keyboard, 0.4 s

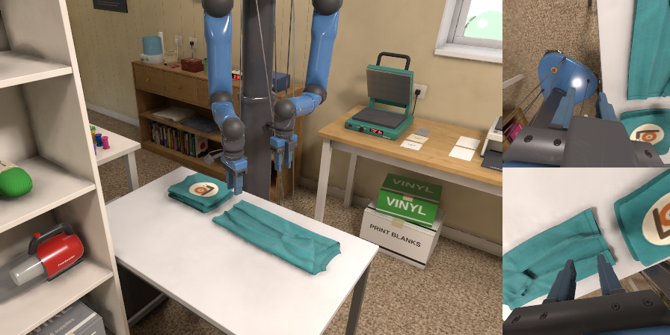R -46 693 1146, 2 100 2, -56 0 83, 36. L 131 678 1287, 2 100 -2, -81 1 -58, 36. Base. Camera 823, 1 47 88, 100 -2 0

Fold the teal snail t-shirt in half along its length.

R> a14 f18 s5 q4 L> a32 f21 s11 e16
